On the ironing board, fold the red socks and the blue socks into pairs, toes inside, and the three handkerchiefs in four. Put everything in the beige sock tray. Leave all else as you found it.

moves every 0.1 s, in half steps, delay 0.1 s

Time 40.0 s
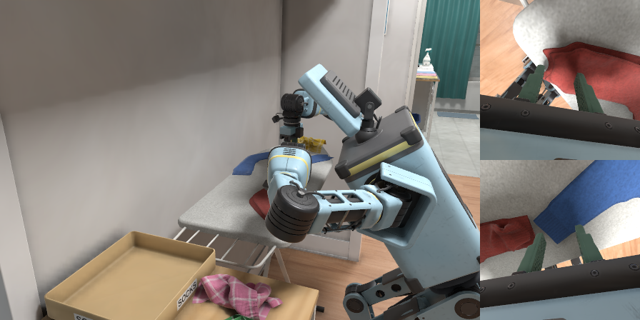C519 R552630625500600499556500583046e608592677 L536648518498600505462494592046e528601439

R527490563 L500504500
R525492557 L500506500
R523494549 L500508500
R520494542 L500506500
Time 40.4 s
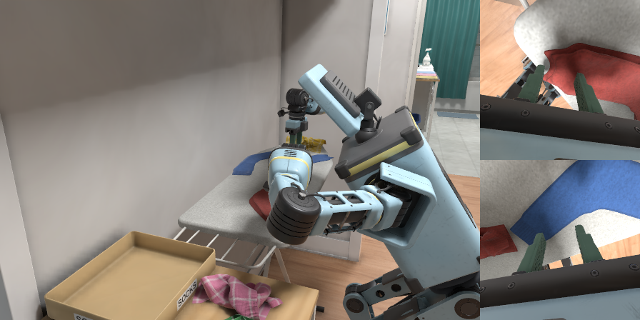C519 R558628638500600499556500583046e619597682 L536649517497600506463494593046e528602438

R516496535 L500506500
R512498530 L500506500
R511498526
R509498520 L500502500
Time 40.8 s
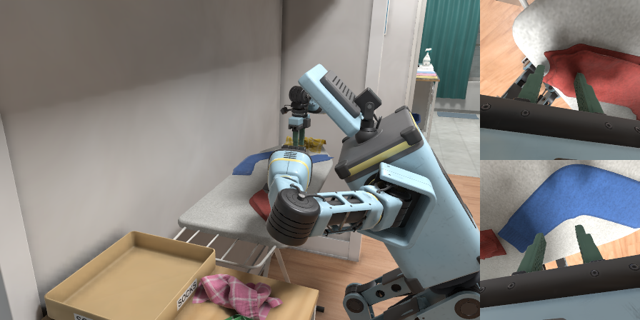C519 R562627647500600499556500583046e626599684 L536650517497600506463494593046e528602438

R506500511
hold
R500500500
hold
hold
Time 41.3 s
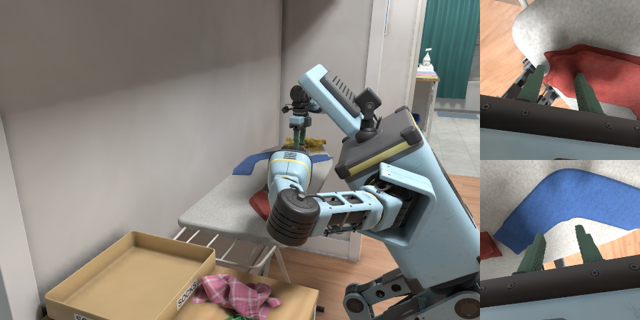C519 R564627651500600500556500583046e628600684 L536650517497600506463494593046e528603438

L500502500
L500504500
L500506500
L500506500
L500504500
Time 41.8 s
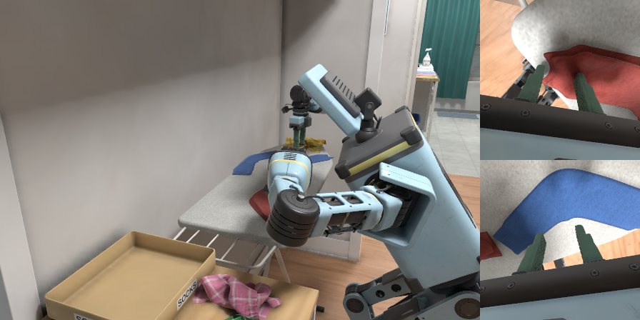C519 R564627651500600500556500583046e628600684 L536651517497600506463494593046e528603438

L500504500
L500506500
L500506500
hold
hold
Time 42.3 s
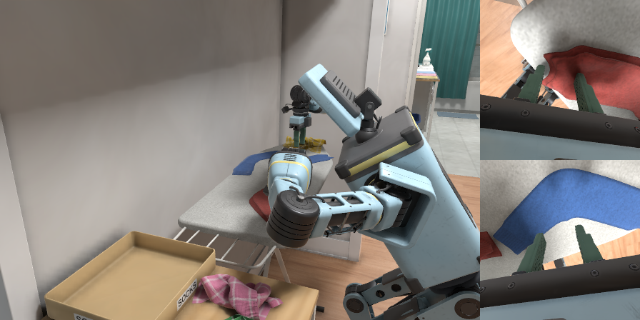C519 R564627651500600500556500583046e628600684 L536652517497600506463494593046e528603438

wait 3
L498504501500500500493
L497504503
L497504505500500500490
L497504505
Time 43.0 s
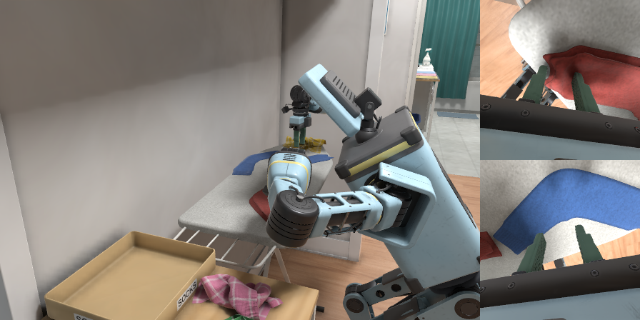C519 R564627651500600500556500583046e628600684 L536652518497600506463493593033e528603438

L497504505499500498493
L498504507
L497504505500500500493
L498504507
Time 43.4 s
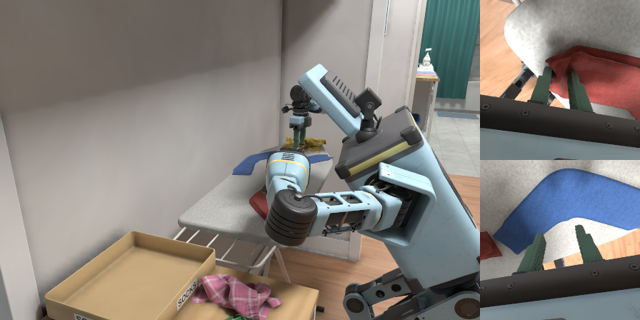C519 R564627651500600500556500583046e628600684 L536652519498600506463493593025e527603439

L497504505498500501494
L498504507
L497504505499500498495
L498504507
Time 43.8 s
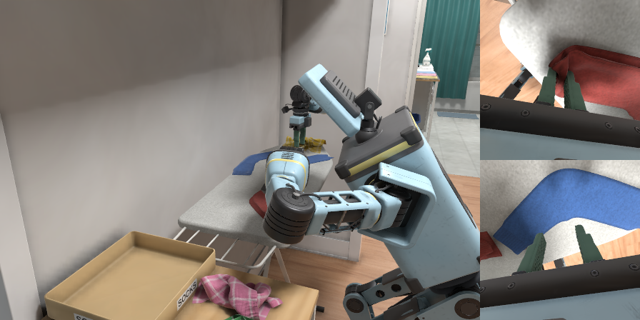C519 R564627651500600500556500583046e628600684 L535652520497600506463493593009e526603441

L497504505500500500495
L496504508
hold
hold
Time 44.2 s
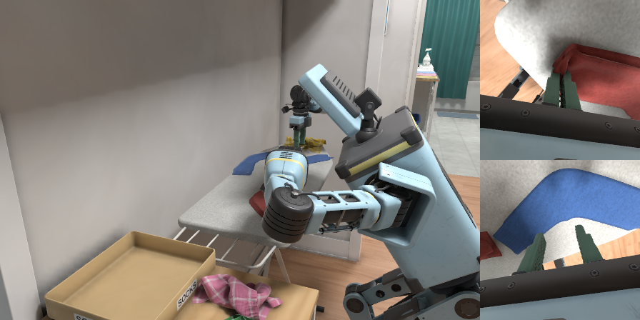C519 R564627651500600500556500583046e628600684 L535652522497600506463493593004e526603442

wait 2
L497496505
L497492509497500499500
L497490511
L497486509
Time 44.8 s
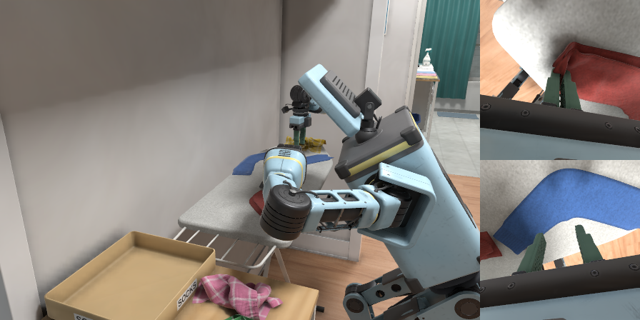C519 R564627651500600500556500583046e628600684 L534651523498600505463495593004e525602444

L497482509497502499500
L496480514
R500500500 L494480519496502499500
L494478519493504498500
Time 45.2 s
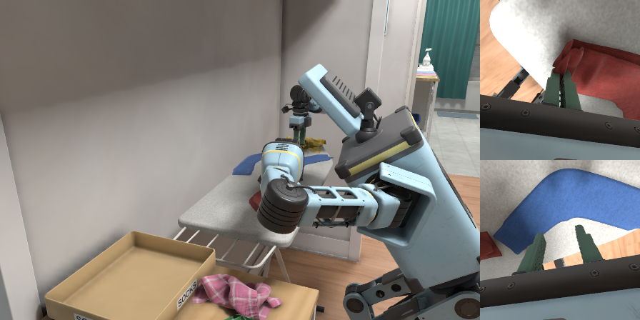C519 R564627651500600500556500583046e628600684 L534647526499600503464496593004e523600447

L492474521491506497500
L492474526485508494500
L491476530481510494500
L488476535479512494500
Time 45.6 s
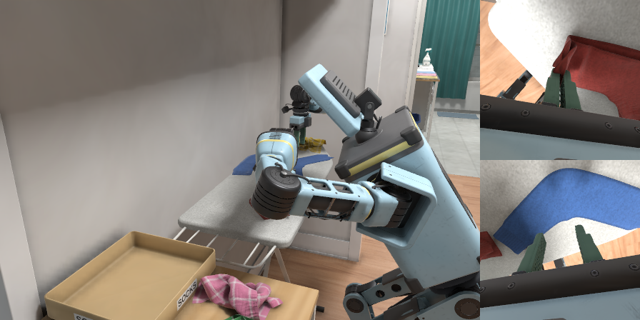C519 R564627651500600500556500583046e628600684 L532641531502600494469506595004e520596457

L487480538477512493500
L486484540473514494500e498462589
L485488545469516495500e506454595
L490492545469516495500e512460601
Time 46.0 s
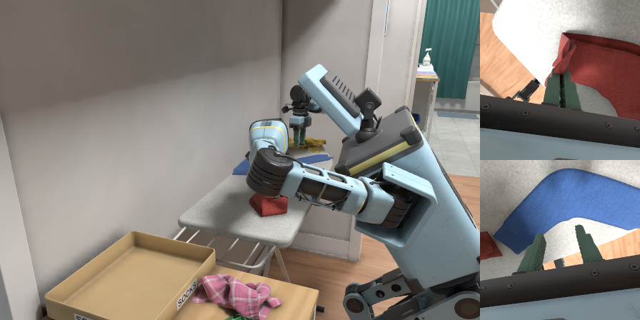C519 R564627651500600500556500583046e628600684 L529637540506596474479526594004e518590474

L494500546469516495500e517468604
L498504545469516495500e524472604
L502508544472516497500e528478598
L503512541474514498500e530488591
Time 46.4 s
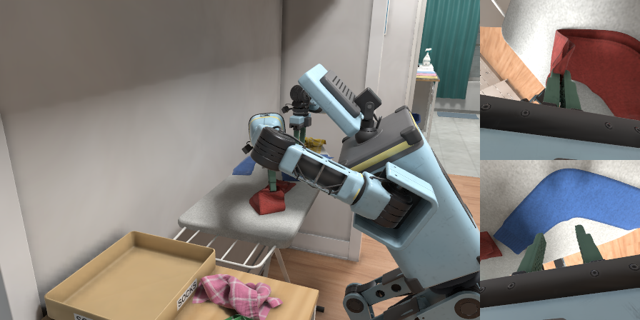C519 R564627651500600500556500583046e628600684 L528637550505587451492549587004e522583497

L502514537477512499500e533490582
L500516532479512501500e531496570
L501518527484510501500e531498561
L501518523487506500500e523506549
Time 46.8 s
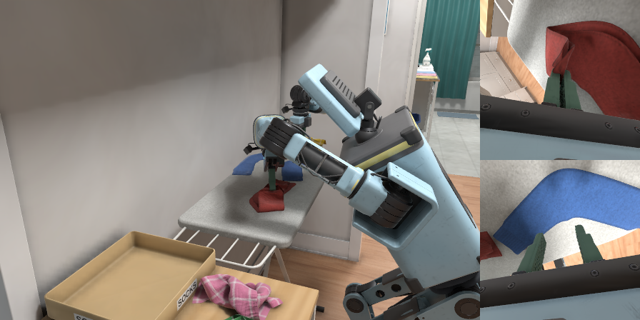C519 R564627651500600500556500583046e628600684 L528640558500577437500563577004e529581516

L500516519489504499500
L501518515494504500500
L500516513496504501500
L499512509496502501500
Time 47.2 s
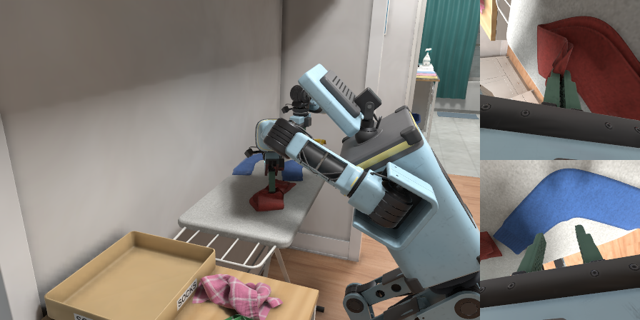C519 R564627651500600500556500583046e628600684 L528643561498573432502568573004e533583524

hold
hold
L500500500
hold
hold
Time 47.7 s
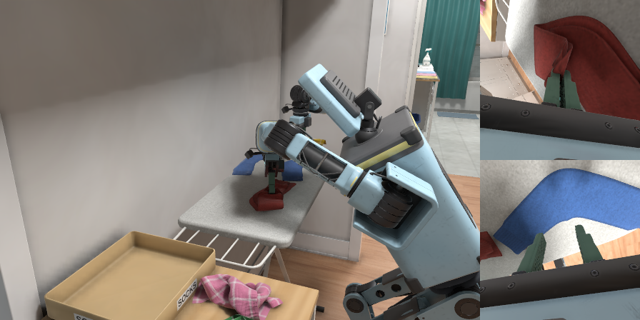C519 R564627651500600500556500583046e628600684 L528645563497572431502570572004e533585526

L500500500500500500520
hold
hold
hold
hold
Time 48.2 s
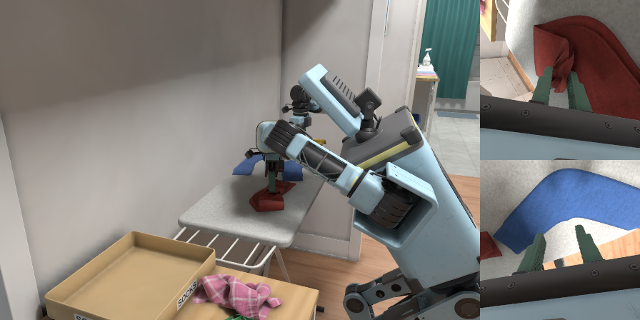C519 R564627651500600500556500583046e628600684 L528645563497572431502569572024e533585526

hold
L501500502502500499500
L501498508506500498500
L500496513508500499500
L501494515508500499500
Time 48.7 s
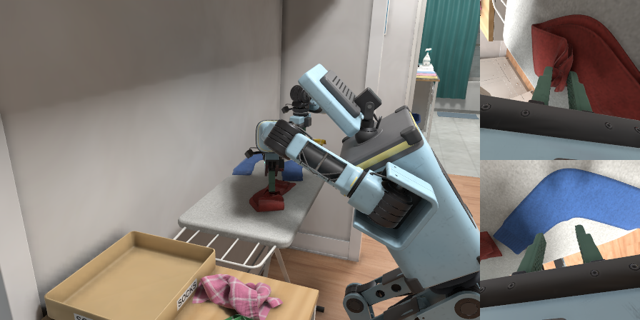C519 R564627651500600500556500583046e628600684 L528645564498574433503567574024e533585526

L503494516510500499503e506488500
L504494518510502499500e508486499
L502494518511502501500e504492499
L501494521513502500500
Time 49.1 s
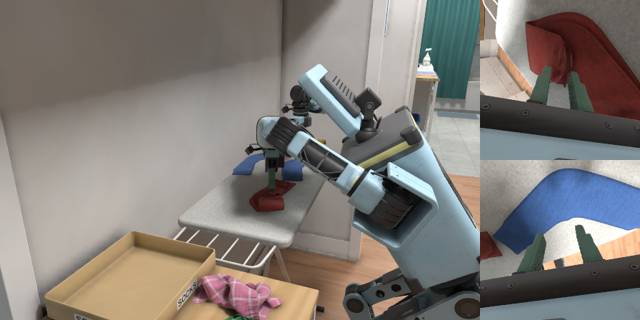C519 R564627651500600500556500583046e628600684 L528643567498579438504562579027e534583526

L500490519515502499504
L501488515516502499500
L501480510518502498503
L501472504518502498500
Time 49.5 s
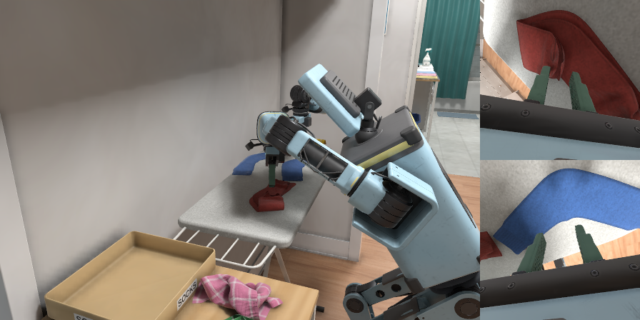C519 R564627651500600500556500583046e628600684 L529641571497585448505552585034e534581524

L499464498521502499504
L497458497523504499500
L496458493522504497504
R499500498 L494466489522504497500
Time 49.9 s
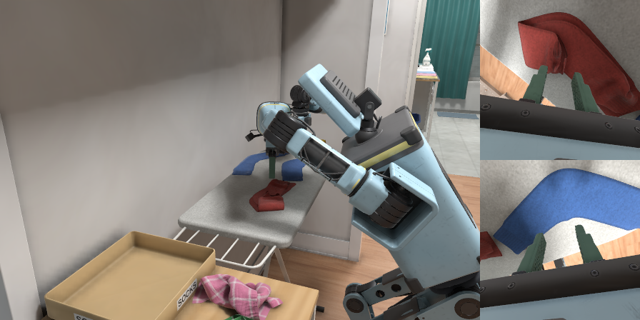C519 R564627651500600500556500583046e628600684 L528633571497593463508537592042e532576516

R496502493 L493474479520504498504
R491504484 L488480464516506497500e488484432
R484504476498498501500 L483484447514508498503
R479506467 L479486429516506497500
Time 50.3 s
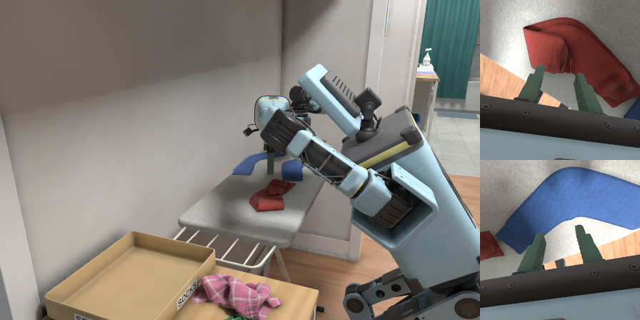C519 R562627649500600500556500583046e626600684 L526627565498597476512524596049e529572503

R474508458499498503500 L475488418516506497505
R471512451 L472488408516508497500
R471512449 L473488404516508497504
R471512449498500501500e458488487 L474488401516506497500
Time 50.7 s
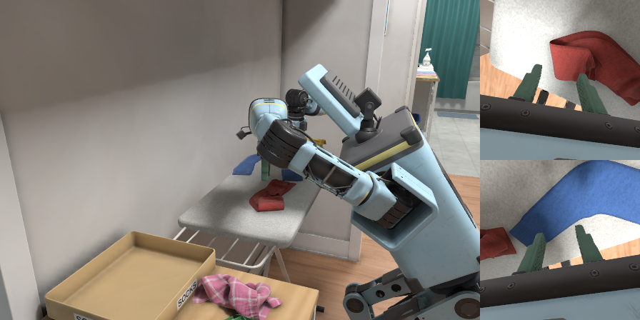C519 R557629640499600499555502584046e619598682 L521625549499599488517512598054e526574478

R472512448496498501500e461486485 L473488406514506498504
R477512451 L476486413510506499500
R479514456 L480486418506506500503
R482514458 L483486421502504499500
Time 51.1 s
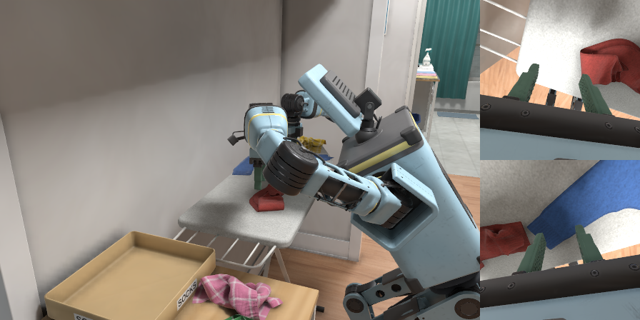C519 R551632629499600497554503584046e610596679 L516622528500600499522501597061e528580454

R482514458499500503500 L484486425499504498503
R482516459 L485484429
R486516463 L486486431498504501503e527510453
R486516465 L489488434
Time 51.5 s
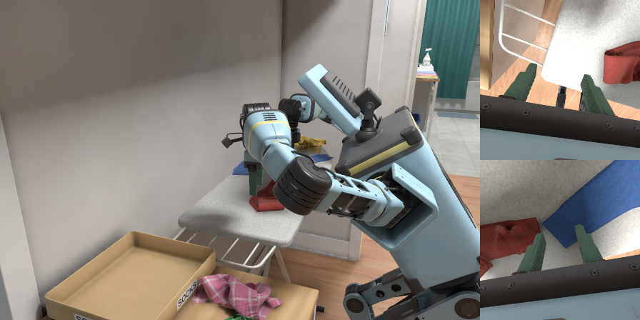C519 R547635620498600497554504584046e602596676 L512619511501600500525500597067e533585440

R486516465 L491488440500502500500
R487516466498500501500e477498487 L490488444500502500500
R488516470e479496486 L491488448500502500504
R491514471 L493490452500502500500
